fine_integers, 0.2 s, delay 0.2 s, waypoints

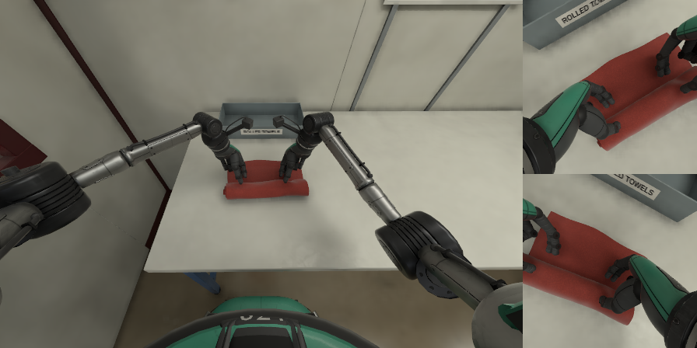R 517 -82 842, -53 27 -81, 84 2 -54, 38, tips 15 20 124, 24 73 125, 6 73 125, -10 40 65, -22 39 59. L 512 68 842, -52 -28 -81, -85 4 53, 37, tips 15 -21 124, 23 -73 125, 6 -73 125, -10 -40 65, -21 -39 59. Base. Head 0 46. Camera 114 0 1340, 64 0 -77, 0 -100 0
51721,-8166,84154,-18406,-17401,2763,3806,1477,2009,12443,2368,7307,12539,613,7323,12522,-988,4038,6519,-2152,3871,5913,51174,6831,84161,18295,-17519,-2564,3705,1504,-2074,12439,2344,-7261,12524,647,-7296,12546,-987,-4010,6512,-2139,-3885,5886,0,0,0,-12,7993

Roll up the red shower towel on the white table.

52001,-8226,85864,-18862,-18331,1589,3745,1466,2083,12460,2369,7316,12533,621,7382,12510,-991,4039,6615,-2127,3876,5923,51500,6852,85889,18761,-18463,-1425,3747,1475,-1986,12465,2347,-7169,12543,638,-7230,12544,-995,-4020,6573,-2121,-3866,5902,19,0,0,86,7982
